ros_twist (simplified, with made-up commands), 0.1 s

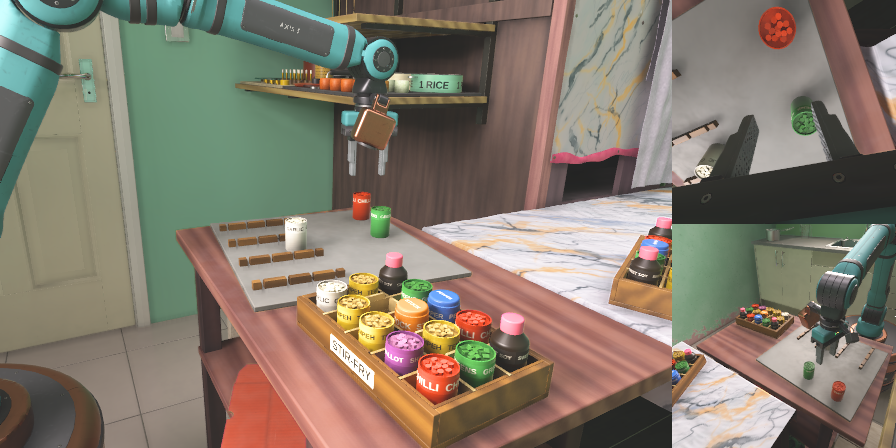R 867 -11 142, -1 -1 -100, 96 -29 -1, 54. Camera 332 -891 347, 44 84 -31, 89 -46 2

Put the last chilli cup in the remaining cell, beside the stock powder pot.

twist: {linear: {x: 0.031, y: 0.061, z: -0.073}, angular: {x: -0.01, y: 0.00, z: -0.02}}
gripper: {position: 0.054}
